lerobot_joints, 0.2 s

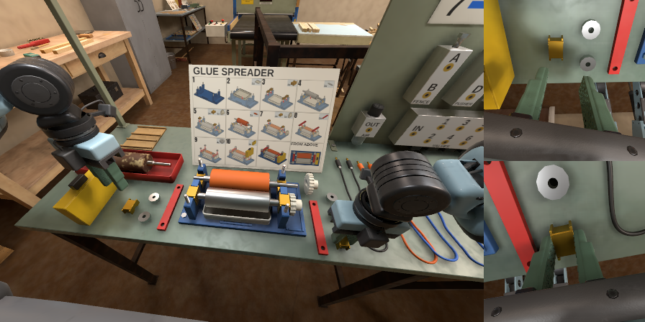R joints 128 53 -105 133 88 -81 80, 378 -207 22, 1 -1 -100, 0 -100 1, 22. L joints 149 66 -113 119 108 -90 37, 415 319 115, -9 -4 -100, -22 -97 6, 36. Torso joints 376. Base. Head 6 46. Camera 205 8 429, 69 7 -72, 10 -100 0
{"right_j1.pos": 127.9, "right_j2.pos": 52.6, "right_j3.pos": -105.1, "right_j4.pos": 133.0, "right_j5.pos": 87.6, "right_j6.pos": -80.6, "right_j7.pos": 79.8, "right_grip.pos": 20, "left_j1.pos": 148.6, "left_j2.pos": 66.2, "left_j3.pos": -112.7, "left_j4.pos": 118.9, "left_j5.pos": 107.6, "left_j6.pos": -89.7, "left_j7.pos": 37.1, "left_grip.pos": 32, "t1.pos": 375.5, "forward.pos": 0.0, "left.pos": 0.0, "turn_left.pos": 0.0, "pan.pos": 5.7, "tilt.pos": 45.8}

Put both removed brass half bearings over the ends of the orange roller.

{"right_j1.pos": 127.9, "right_j2.pos": 52.6, "right_j3.pos": -105.1, "right_j4.pos": 133.0, "right_j5.pos": 87.7, "right_j6.pos": -80.7, "right_j7.pos": 79.8, "right_grip.pos": 0, "left_j1.pos": 145.7, "left_j2.pos": 68.7, "left_j3.pos": -114.8, "left_j4.pos": 122.9, "left_j5.pos": 99.6, "left_j6.pos": -85.7, "left_j7.pos": 47.9, "left_grip.pos": 32, "t1.pos": 375.5, "forward.pos": 0.0, "left.pos": 0.0, "turn_left.pos": 0.0, "pan.pos": 5.7, "tilt.pos": 45.8}
